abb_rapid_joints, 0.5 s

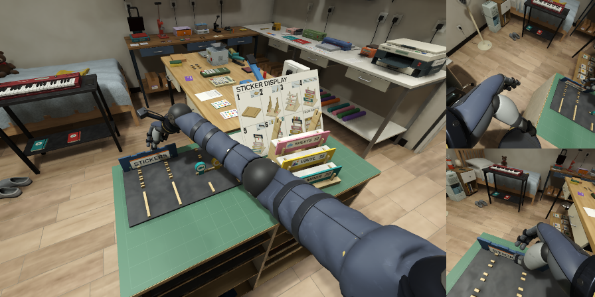R joints 64 0 -42 44 46 -55 30, 745 33 92, -5 47 -88, 100 10 -1, 15, tips 15 32 124, 24 62 125, 6 62 125, -10 40 66, -21 39 60. L joints 72 94 -28 131 100 -95 108, 375 333 361, 24 -58 -77, -59 -72 36, 96, tips 15 12 123, 21 -106 124, 4 -106 125, -13 -107 122, -28 -104 102. Torso joints 704. Base. Head -20 41. Camera 129 -28 573, 71 -25 -66, -34 -94 0
T_ROB_R: MoveAbsJ [64.3,0.4,-41.7,44.4,46.0,-55.1,29.9], vmax, fine, tool0;
T_ROB_R: g_MoveTo 15.2;
T_ROB_R: Set_thumb [14.9,31.8,124.3];
T_ROB_R: Set_index [24.0,62.1,125.2];
T_ROB_R: Set_middle [6.4,61.9,125.5];
T_ROB_R: Set_ring [-9.8,40.1,65.8];
T_ROB_R: Set_little [-21.0,39.5,59.6];
T_ROB_L: MoveAbsJ [72.0,93.7,-28.3,130.6,100.4,-95.0,107.5], vmax, fine, tool0;
T_ROB_L: g_MoveTo 96.0;
T_ROB_L: Set_thumb [15.0,12.0,123.1];
T_ROB_L: Set_index [21.1,-105.7,124.2];
T_ROB_L: Set_middle [4.0,-106.2,125.3];
T_ROB_L: Set_ring [-12.6,-106.9,121.5];
T_ROB_L: Set_little [-28.2,-104.4,102.2];
Set_torso [703.7];
Set_base [0.0,0.0,0.0];
Set_head [-19.8,41.3];

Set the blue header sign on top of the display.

T_ROB_R: MoveAbsJ [62.9,-1.9,-41.9,41.2,44.9,-51.1,29.9], vmax, fine, tool0;
T_ROB_R: g_MoveTo 14.9;
T_ROB_R: Set_thumb [14.9,31.6,124.3];
T_ROB_R: Set_little [-21.7,39.3,59.1];
T_ROB_L: MoveAbsJ [72.1,93.5,-28.2,130.6,100.4,-95.2,107.7], vmax, fine, tool0;
